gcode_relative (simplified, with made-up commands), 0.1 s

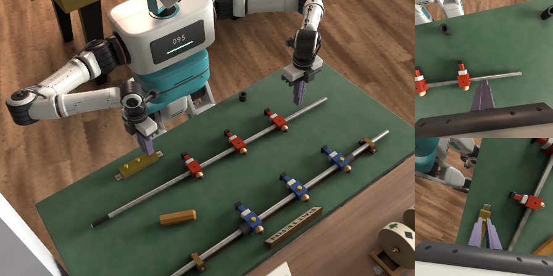R 310 -250 58, 1 0 -100, 99 17 1, 11. L 452 273 86, 0 0 -100, 2 100 0, 0. Base. Camera 1186 -495 1172, -56 30 -77, 55 84 -7

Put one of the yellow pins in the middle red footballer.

T1 G91 G1 X0.2 Y0.1 Z8.2 A0.0 B0.0 C0.0 S0.0
T2 G91 G1 X0.0 Y0.0 Z0.0 A0.0 B0.0 C0.0 S0.2
